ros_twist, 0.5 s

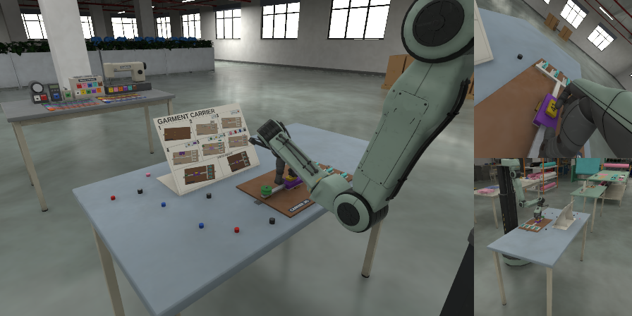R 528 -116 888, 1 -5 -100, 10 -99 5, 28, tips 22 23 129, 22 88 128, 7 52 89, -13 48 80. Base. Camera -140 573 1387, 76 -52 -40, -56 -83 0

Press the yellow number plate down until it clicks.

twist: {linear: {x: -0.001, y: 0.000, z: -0.024}, angular: {x: 0.00, y: 0.00, z: 0.00}}
gripper: {position: 0.030}
thumb: {thumb_x: 0.000, thumb_y: 0.000, thumb_z: 0.000}
index: {index_x: -0.001, index_y: 0.004, index_z: 0.006}
middle: {middle_x: 0.000, middle_y: 0.000, middle_z: 0.000}
ring: {ring_x: 0.000, ring_y: 0.000, ring_z: 0.000}
cmd_vel: {linear: {x: 0.000, y: 0.000}, angular: {z: 0.000}}
